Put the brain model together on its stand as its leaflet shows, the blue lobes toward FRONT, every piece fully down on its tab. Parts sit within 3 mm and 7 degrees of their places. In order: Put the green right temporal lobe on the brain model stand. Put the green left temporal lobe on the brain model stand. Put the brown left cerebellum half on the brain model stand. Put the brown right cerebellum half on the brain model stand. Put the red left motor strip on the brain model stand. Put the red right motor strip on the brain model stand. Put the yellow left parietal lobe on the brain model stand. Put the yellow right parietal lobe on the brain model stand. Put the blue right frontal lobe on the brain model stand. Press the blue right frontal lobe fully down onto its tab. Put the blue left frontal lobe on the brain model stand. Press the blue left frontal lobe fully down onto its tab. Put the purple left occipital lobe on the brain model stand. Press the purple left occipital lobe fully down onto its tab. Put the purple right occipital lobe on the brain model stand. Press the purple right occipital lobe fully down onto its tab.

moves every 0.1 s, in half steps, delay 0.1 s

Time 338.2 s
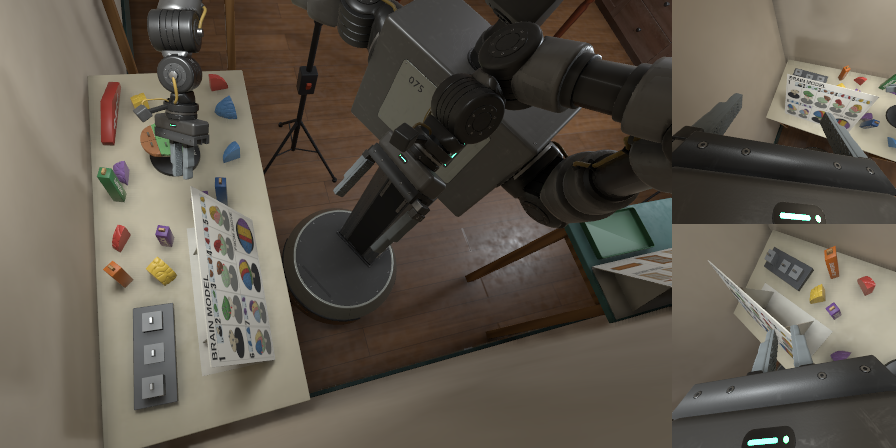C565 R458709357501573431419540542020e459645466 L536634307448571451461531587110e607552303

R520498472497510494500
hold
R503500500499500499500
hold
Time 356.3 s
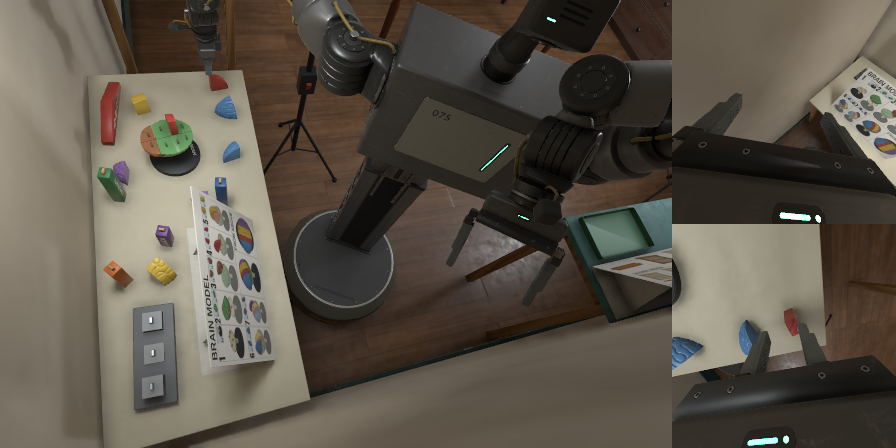C565 R451763490499600502470498595040e490645476 L588634286481571432422531554110e650552318

R510540520497476497500e517562501
R507530510499486498500e510540497
R505518503500494500500
R502508499
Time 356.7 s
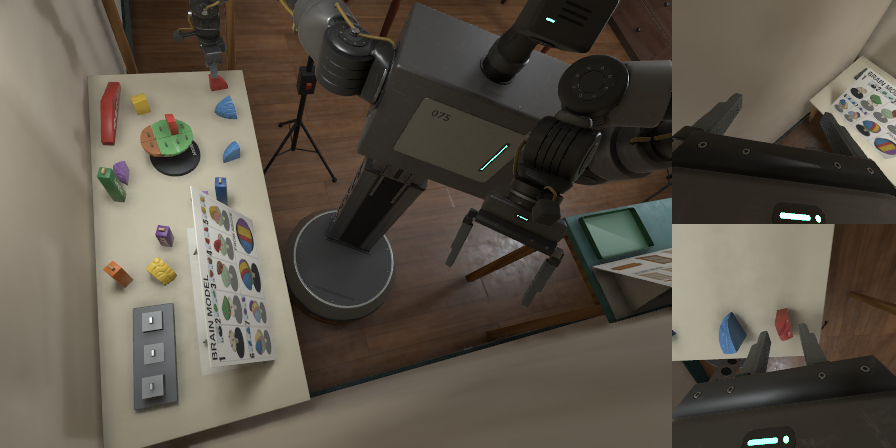C565 R453770493500600500458500591040e492654475 L588634286481571432422532554110e650552318

hold
hold
hold
hold
R504518501
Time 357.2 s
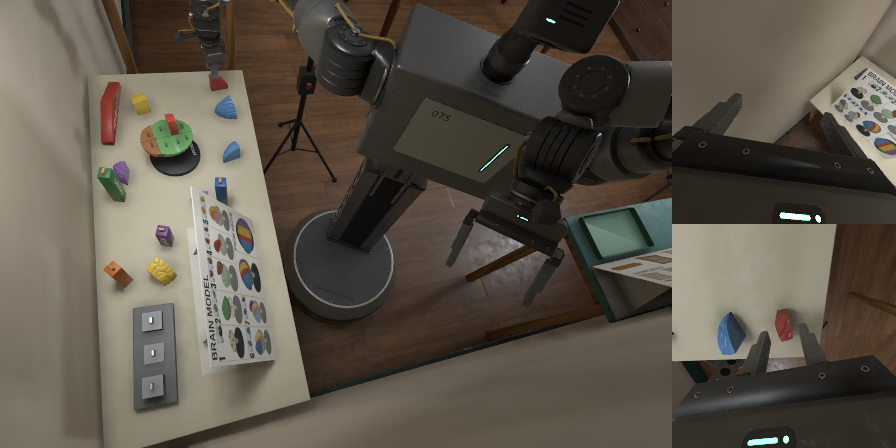C565 R453770492500600500458500591040e493655475 L588634286481571432422532554110e650552318

R509536503
R511550503500502500500
R512550505
R509542503
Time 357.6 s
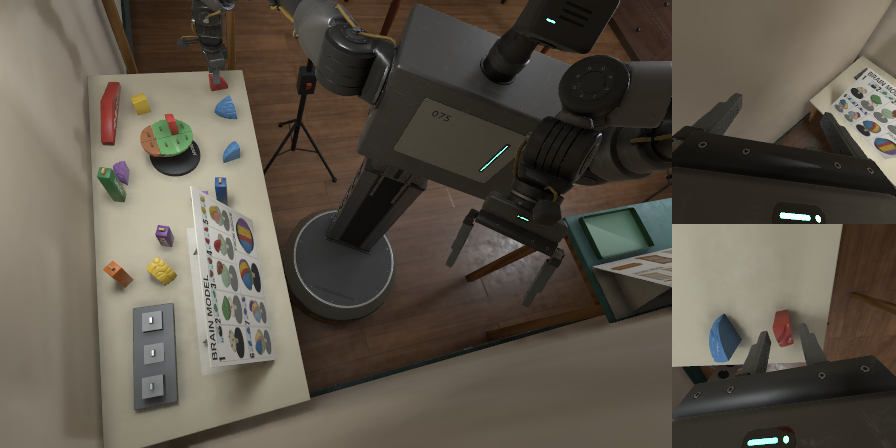C565 R454777493500600500459500591040e494661474 L588634286481571432422532554110e650552318

R507532502
R506524500
R504518501
hold
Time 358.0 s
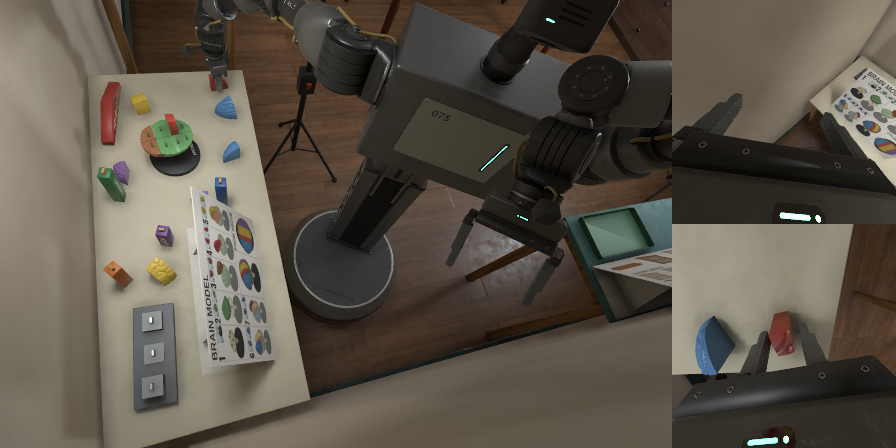C565 R456784493500600500459500591040e495670472 L588634286481571432422532554110e650552318

Re508512498
R502500501
R502500501500502500460
R500500500
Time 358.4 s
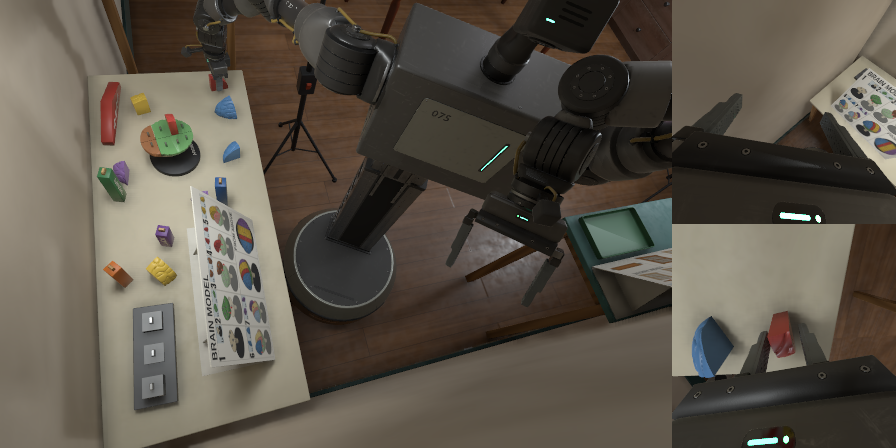C565 R456785494500600500459500591040e496672472 L588634286481571432422532554110e650552318

hold
hold
hold
hold
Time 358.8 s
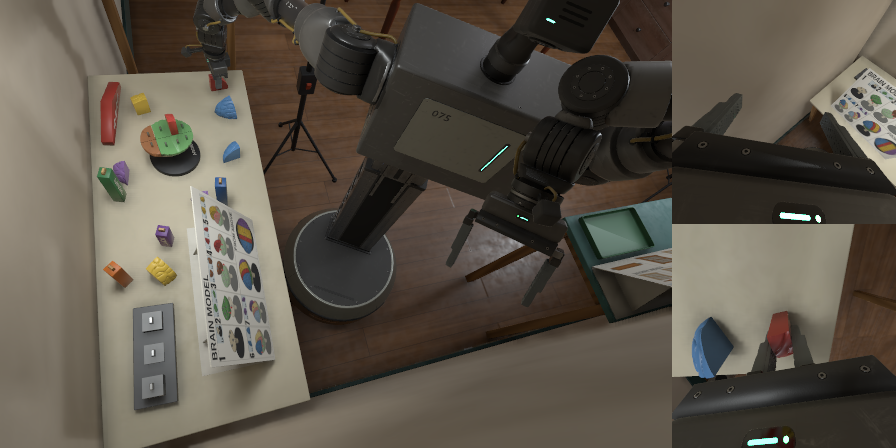C565 R456785494500600500460500592020e496672472 L588634286481571432422532554110e650552318

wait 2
R499464496500504500500
R499426490500512500500
R498398480500524500500
R498390465498534501500e523404535
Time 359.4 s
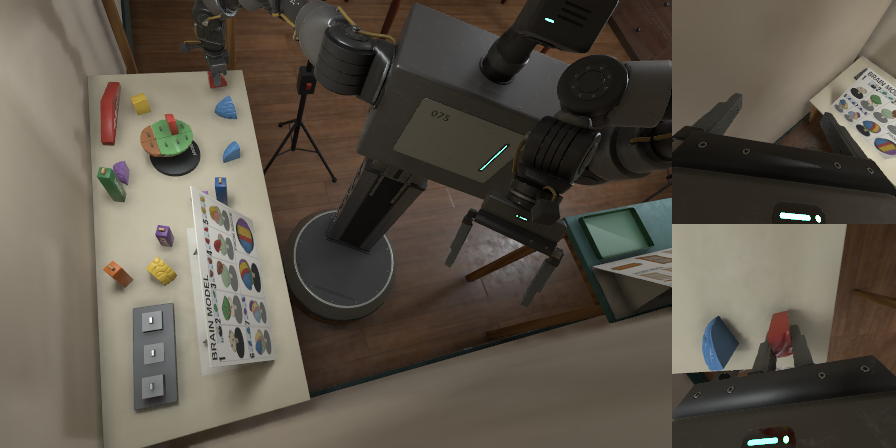C565 R456778493500600500463500593020e498666475 L587634286481571432422532554110e650552318

R493388454498540501500e507394525
R491388448499542498500e500392515
R487392443499542498500e496398507 Le502500499
R488394441498542499500e496404499
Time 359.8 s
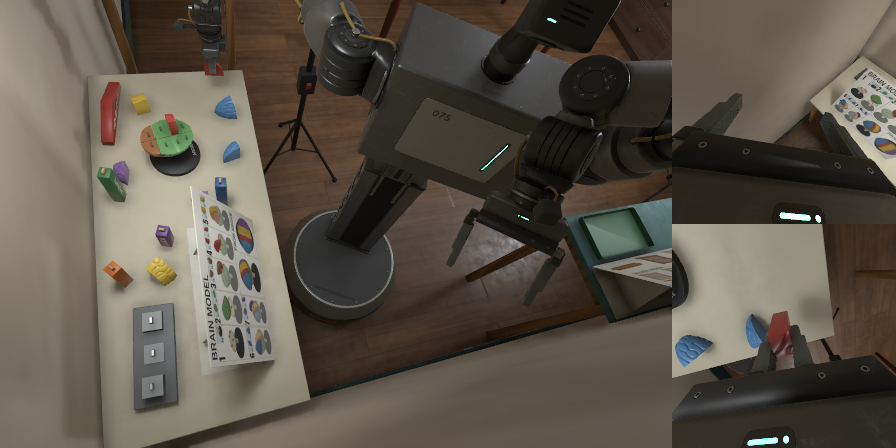C565 R454756485500600500487499599020e501647480 L588634286481570432422532554110e650552318

R488400433498542501500e489404493
R485408423498542501500e473404481
R483420409500542500500e454400466
R480434399499542498500e443406455
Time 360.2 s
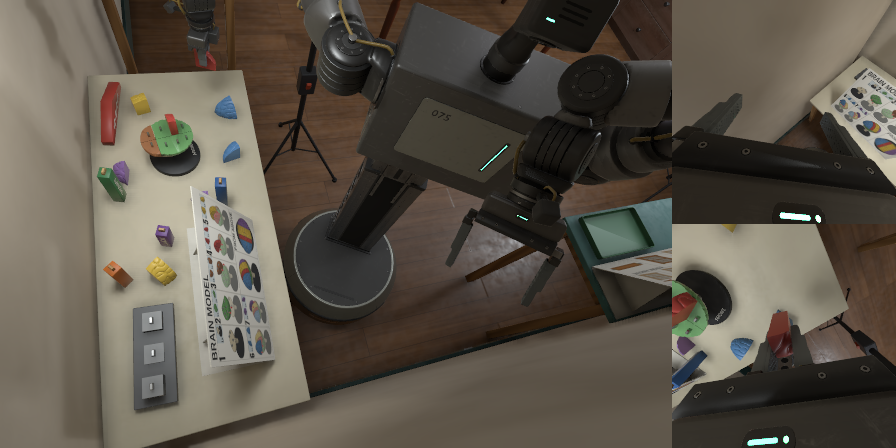C565 R452737472499600500516500599020e499627479 L588634286481570432422532554110e650552318

R479454389498542499500e443434455
R476468384498542499500e444468460
R477484382498542501500
R478494384500542500500
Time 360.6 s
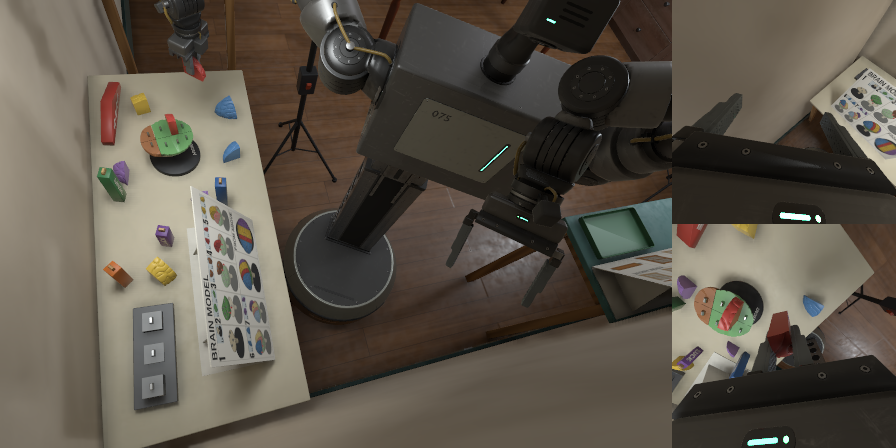C565 R448726450500600500543500590020e488614471 L588634285481571432422532554110e650552318

R477502382500542500500
R478512384500542500500
R477530388500542500500
R480550399498542501500e429556444
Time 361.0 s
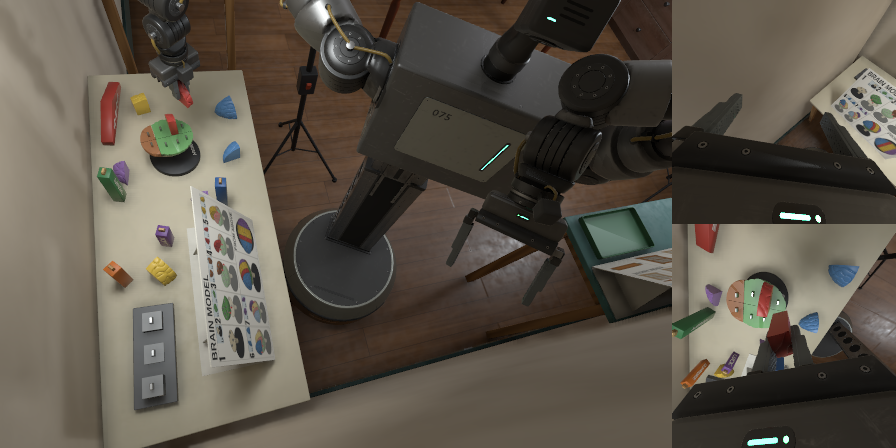C565 R443727424500600500570500571020e470619459 L588634286481570432422532554110e650552318

R484574434498540501500e441562451
R493592471498538501500e457560463
R496592499500532500500e468552470
R493578512500526500500
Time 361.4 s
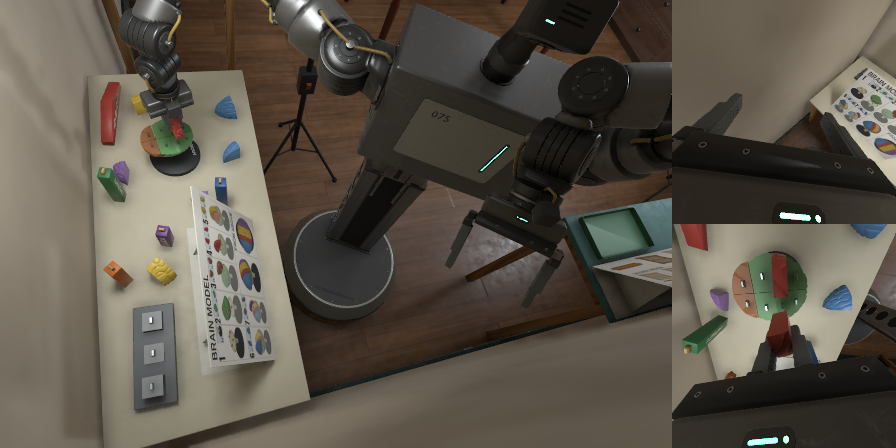C565 R440740413500600500585500553020e462628452 L587634285481571432422532555110e650552318

R494552516
R496532514
R498514507
R499504504
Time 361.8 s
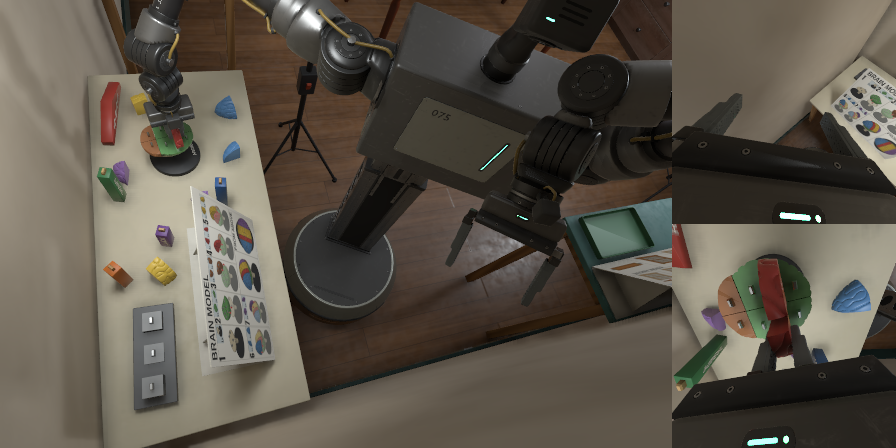C565 R439752415500600500590500543020e458634448 L587634286481571432422532554110e650552318

hold
hold
hold
R500500500500502500500
hold
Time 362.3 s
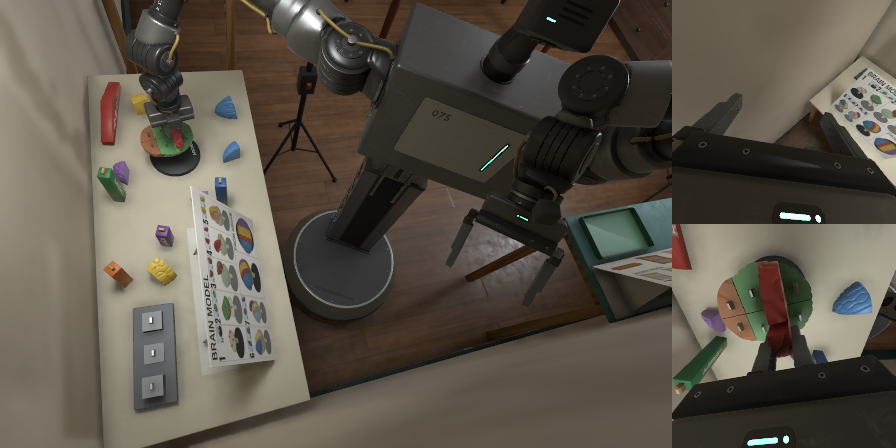C565 R438753416500600500590500543020e458634448 L588634286481571432422532554110e650552318

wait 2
R501502502
R499504504501500502500
R497504505
R499502502
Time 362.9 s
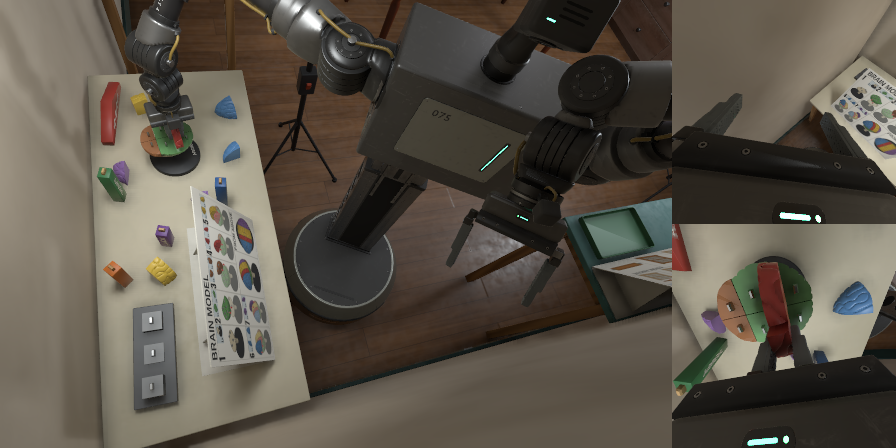C565 R438754416500600500591500542020e458635448 L588634286481571432422532554110e650552318

R500504500
R500508500
R500510500
R500510500
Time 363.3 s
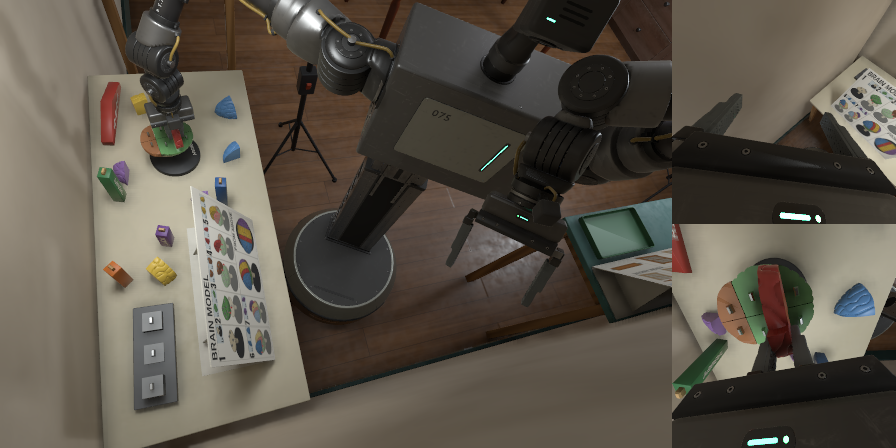C565 R438755416499600500591501542020e458635448 L588634286481571432422532554110e650552318

R500510500
R500510500
hold
R500502500
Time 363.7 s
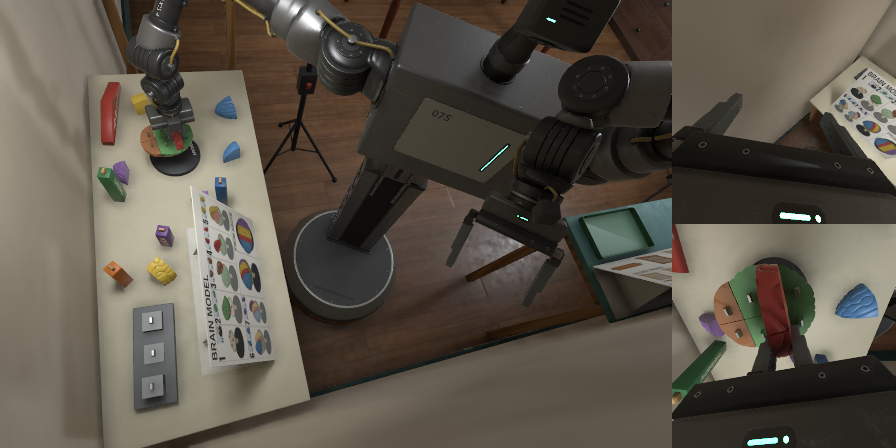C565 R438757416500600500591500542020e457636446 L588634286481571432422532554110e650552318

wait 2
R500500500500500500510
R500498500
R500486500
R502472499
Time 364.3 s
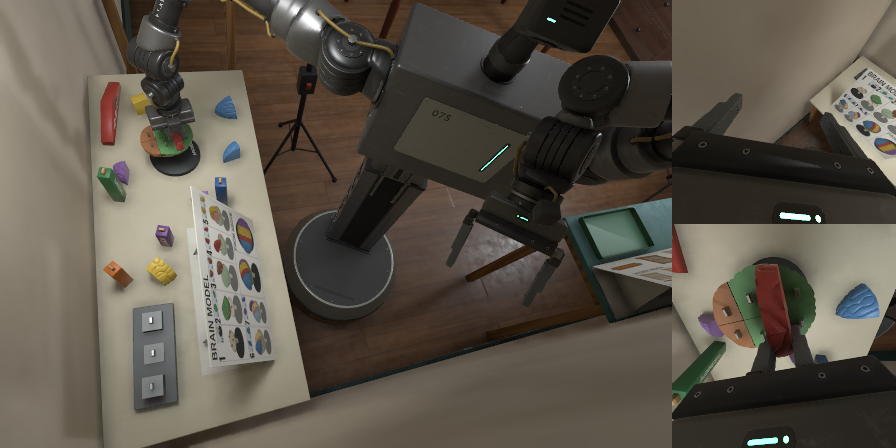C565 R438757416500600500591500542029e457636446 L588634286481571432422532554110e650552318

R502454501
R502444501e523476529
R501446502
R500458500
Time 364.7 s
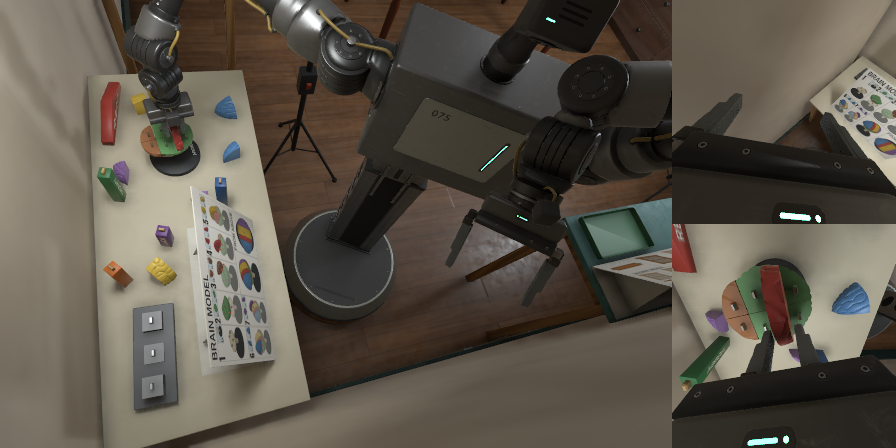C565 R438748416499600500591501542030e461631451 L588634286481571432422532554110e650552318

R500476500
R499490498
hold
hold
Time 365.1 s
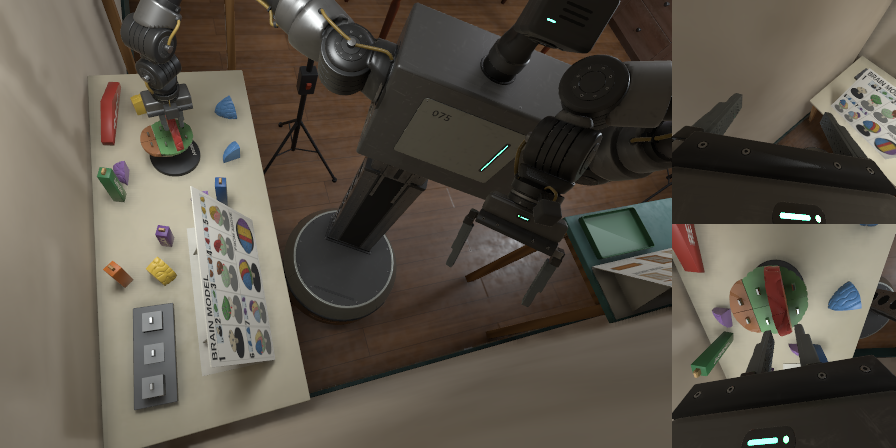C565 R438743416499600500591501542030e462630452 L588634286481571432422532554110e650552318

hold
hold
R484480522505500503500
R463462543510498505504
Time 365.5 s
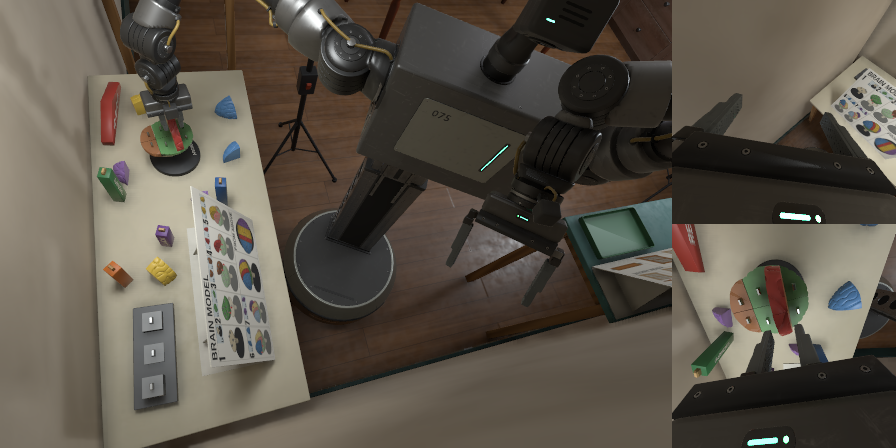C565 R437742417499600501591501542030e462629452 L588634286481571432422532554110e650552318

R446450562515498508500
R436452573517496509511
R429464582520496511500e501482498
R425482585520496511507e493492490
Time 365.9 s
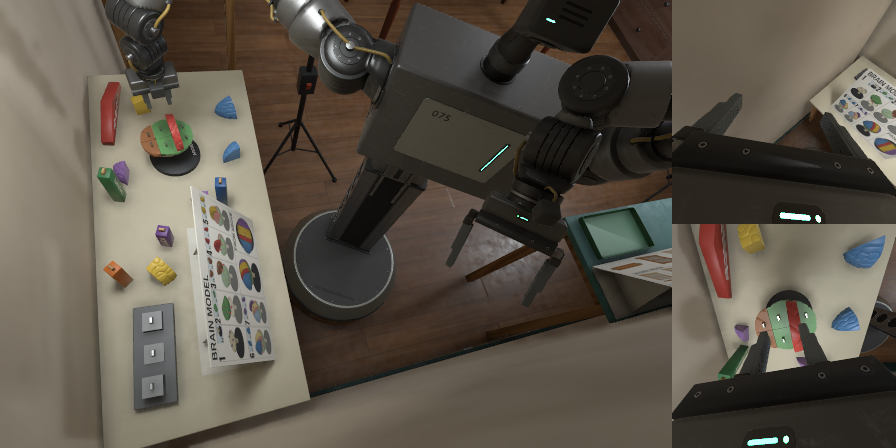C565 R427734429494599510590501544041e464624453 L588634286481571432422532554110e650552318

R427512583522498510500e482512480
R431540577522498512507
R440566566522496512500
R452584556520496511506
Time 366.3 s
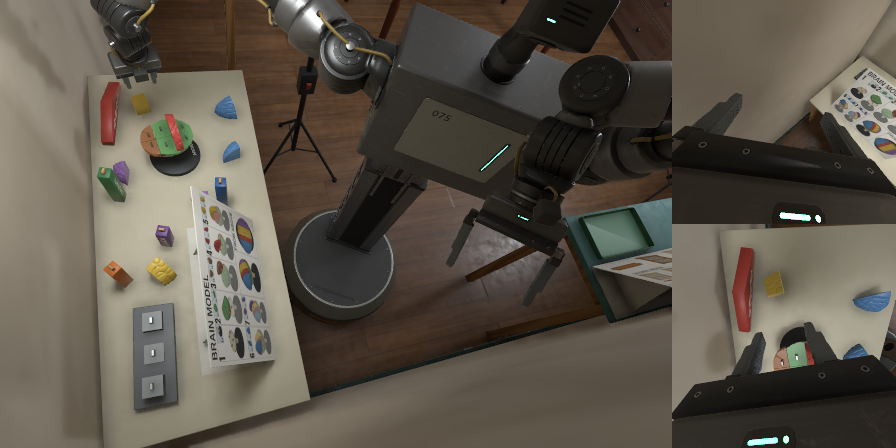C565 R413738445487596524589501545055e461626450 L588634286481571432422532554110e650552318

R462596547520496511500
R466596541522496512500
R471574530518496511500e447552401
R477554520513498509500e454542395
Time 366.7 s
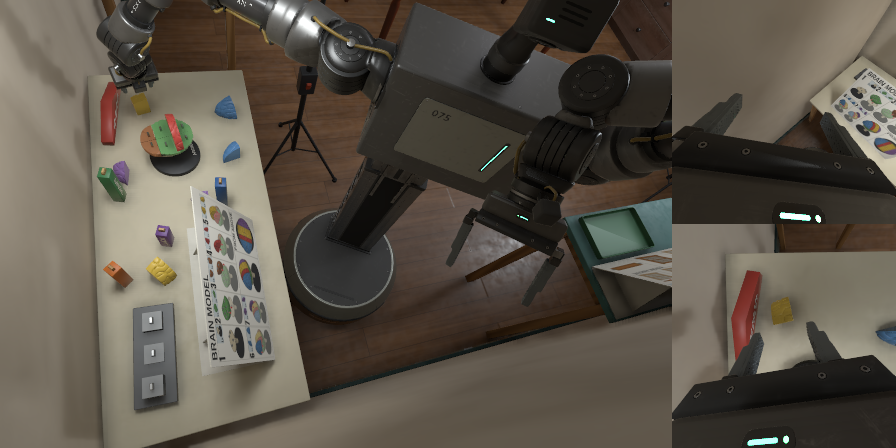C565 R404757455479590538588501548061e449639432 L587634286481571432422532554110e650552318

R486546517510498505500
R491544513507498504500
R495540512507498502500
R498534509
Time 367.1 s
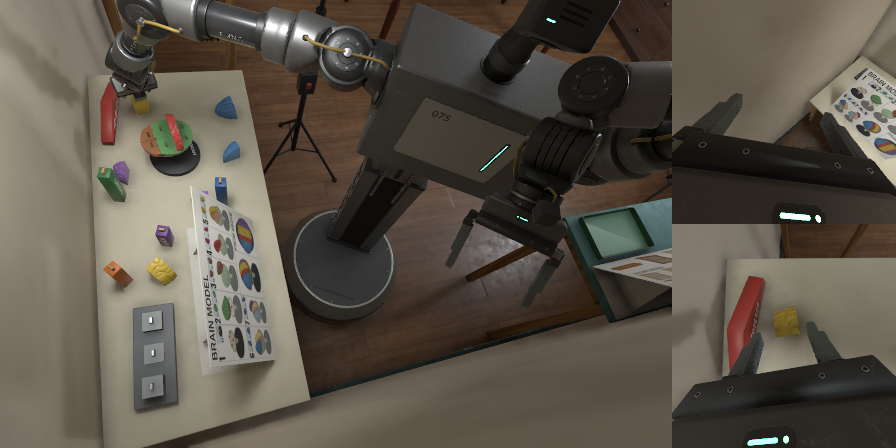C565 R401765458476587542587500549061e444647417 L588634285481571432422532554110e650552318

R499522504502500501500
Re501510498
hold
R500498500
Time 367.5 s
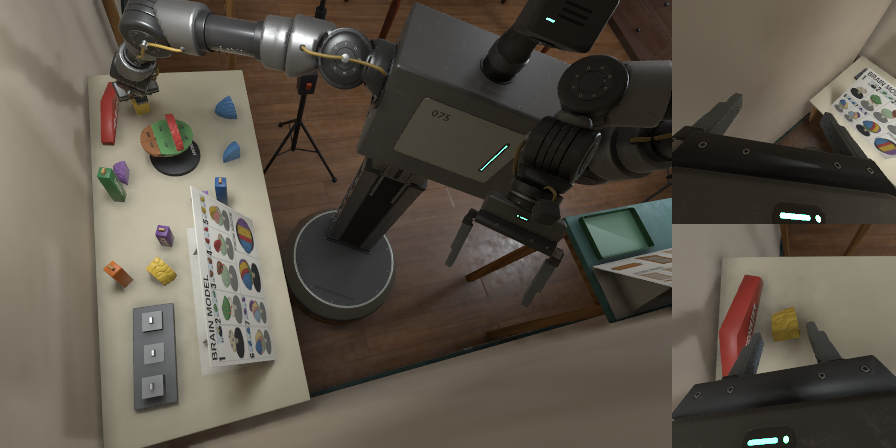C565 R401769459475587544587500549061e443653413 L587634286481571432422532554110e650552318

hold
hold
R500504500
R499520502e503526495
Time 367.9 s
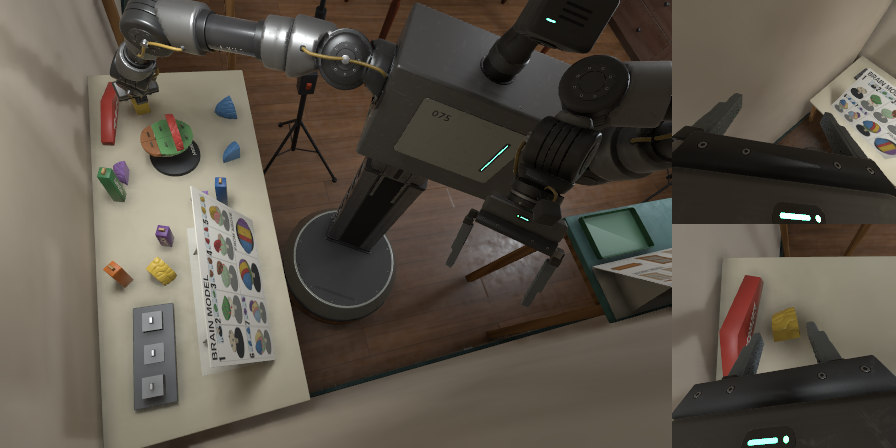C565 R401769459475587544587500549061e443653412 L588634286481571432422532554110e650552318

R497538505e507546489
R498544507500502500500e509558489
R499540504e510550493
R499528504e510534499
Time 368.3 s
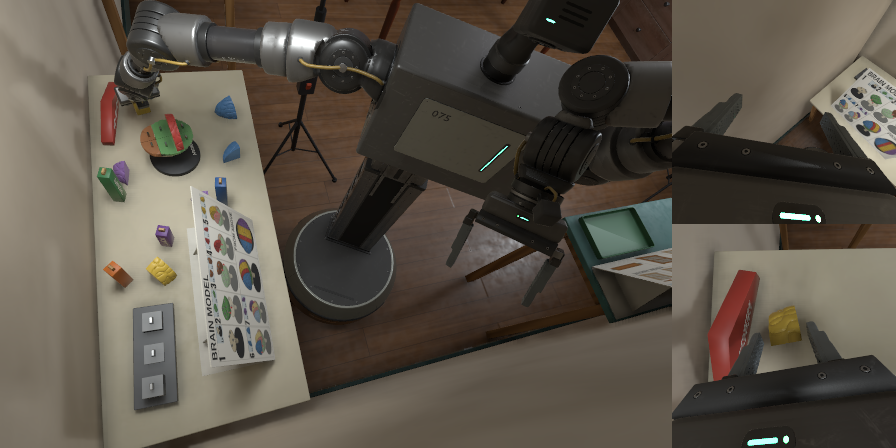C565 R401776460476587544587500549061e444661411 L588634286481571432422532554110e650552318

R501520502
R501510502
hold
hold
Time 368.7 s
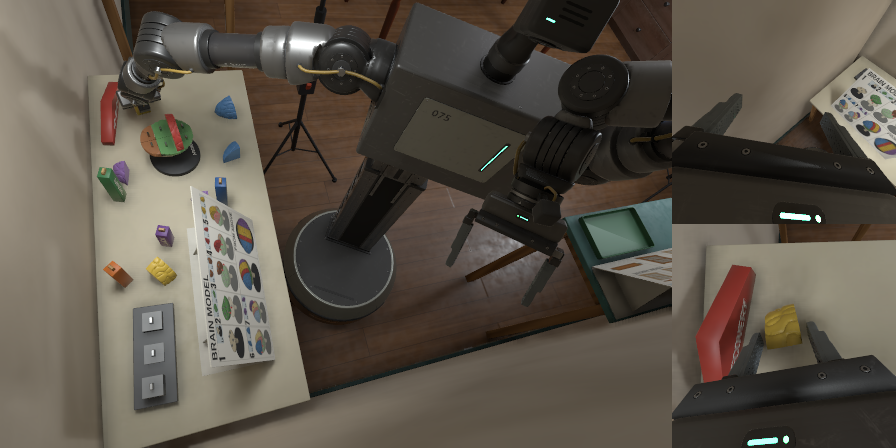C565 R401780460476587544587500549061e446666410 L588634286481571432422532554110e650552318

hold
R500498500500500500460
R500498500500500500460
R500500500500500500460
R500500500500500500460
R500500500500500500490
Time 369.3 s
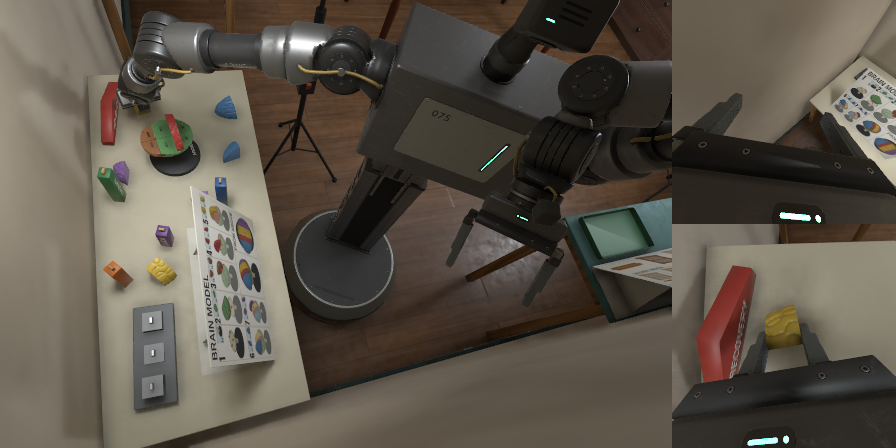C565 R400780460476587544587500548043e446666410 L588634286481571432422532554110e650552318

R500500500500500500490
R500500500500500500490
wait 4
R502464499e491454519
R500426500501502498500e485414534
R499390504505502494500
